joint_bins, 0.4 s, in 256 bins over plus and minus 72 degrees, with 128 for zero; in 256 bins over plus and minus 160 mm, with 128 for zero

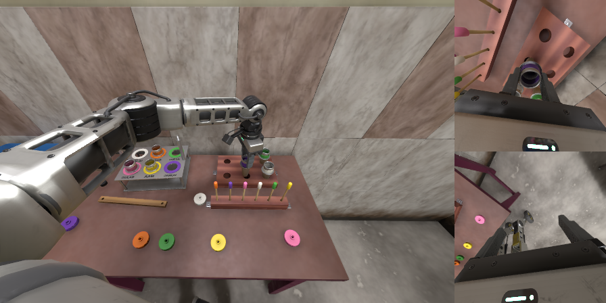R joints 105 101 -93 129 -85 101 -132, 271 -400 1052, 0 0 -100, -34 -94 0, 110. L joints 82 16 -92 70 -96 83 -2, 522 63 929, 1 0 -100, 84 54 0, 40. Torso joints 462. Base. Camera 120 23 1341, 70 21 -68, 28 -96 0

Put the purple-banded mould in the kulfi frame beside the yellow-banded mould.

128 128 128 128 128 128 128 255 135 154 129 157 132 133 130 67 128 128 128 128
